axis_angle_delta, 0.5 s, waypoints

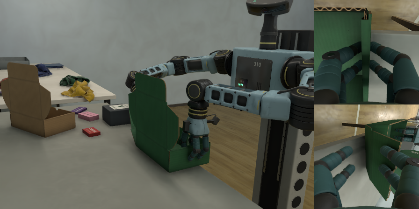R 457 -224 863, -7 81 -58, -6 58 81, 44, tips 19 -30 131, 19 30 131, -19 30 131, -19 -30 131. L 446 128 822, 4 -3 -100, -10 99 -4, 3, tips 19 10 130, 19 -9 131, -19 -9 130, -19 10 130. Base. Camera 914 884 1210, -39 -89 -24, -92 40 2

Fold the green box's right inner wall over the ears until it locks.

right position: -0.8 7.9 2.3; rotation: -0.84 0.55 0.02 0.7; gripper: 4.4; thumb: 0.0 0.0 0.0; index: 0.0 0.0 0.0; middle: 0.0 0.1 0.0; ring: 0.0 0.0 0.0
left position: 0.0 0.0 -0.1; gripper: 0.0; thumb: 0.0 -2.2 -1.2; index: 0.0 3.3 -2.1; middle: 0.0 3.0 -2.1; ring: 0.0 -3.1 -2.0
